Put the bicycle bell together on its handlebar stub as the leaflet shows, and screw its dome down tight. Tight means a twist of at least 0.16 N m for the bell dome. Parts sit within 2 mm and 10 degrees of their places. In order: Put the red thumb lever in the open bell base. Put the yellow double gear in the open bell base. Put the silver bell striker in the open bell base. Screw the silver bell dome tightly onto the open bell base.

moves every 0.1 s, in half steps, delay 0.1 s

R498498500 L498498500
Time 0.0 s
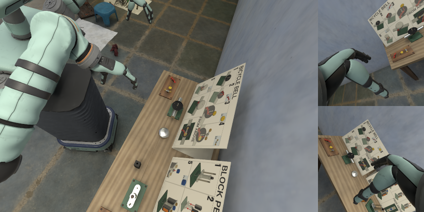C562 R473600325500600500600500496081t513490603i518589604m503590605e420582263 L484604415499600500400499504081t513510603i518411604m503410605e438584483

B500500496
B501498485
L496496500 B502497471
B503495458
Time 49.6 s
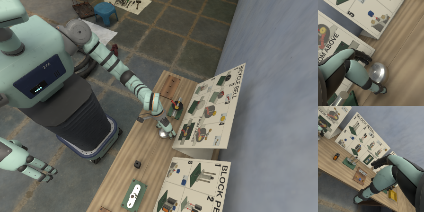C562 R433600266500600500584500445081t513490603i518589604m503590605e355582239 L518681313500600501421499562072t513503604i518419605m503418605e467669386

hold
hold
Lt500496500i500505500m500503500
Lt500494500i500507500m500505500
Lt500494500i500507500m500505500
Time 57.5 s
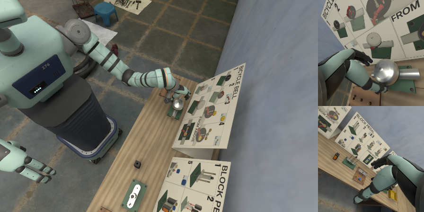C562 R432600266500600500584500445081t513490603i518589604m503590605e355582239 L534663354501600499404500473062t513499604i518424605m503425605e467668383

L464498447502484500500t500499500e480494452
L518496423502484500500
L531496410500488500500
L525496410500490500500i502508501
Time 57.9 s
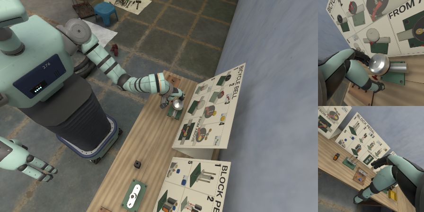C562 R433600266500600500584500446081t513490603i518589604m503590605e355582239 L532664343500600501408500461065t512497604i517418604m502420605e467662373

L545494459498488500500i501506501m501508500
L564492523498486498500i500502500m501506500
L521494560498488498500i500499500m500501500e518504531
L466496578498488498500i500499500
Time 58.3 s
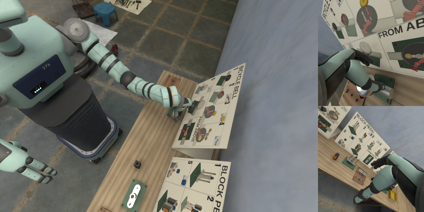C562 R432600265500600500584500445081t513490603i518589604m503590605e355582239 L541664336500600501411500454059t513497604i518426605m503425605e472654372

L451498588498486500500
L455498589500486500500
L445502536502486500500t493492500
L436502471502488500500t498496500
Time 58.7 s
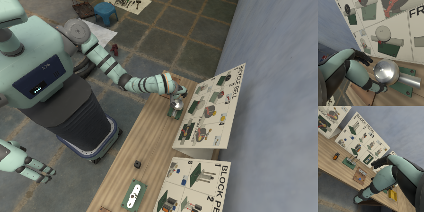C562 R432600266500600500584500445081t513490603i518589604m503590605e355582239 L531663354501600499417500444062t513499604i518424605m503425605e463667373

L483498440t500499500
L539496433
L554496422500500502500
L545496419i502508501
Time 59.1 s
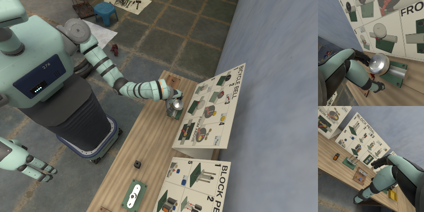C562 R433600266500600500584500446081t513490603i518589604m503590605e355582239 L532664342500600501420501440066t512497604i517418604m502419605e465658366

L553496470i501507501m502509501
L557494535i500502500m501507500
L509496563i499500500m500502500
L454498571i499499500m500499500
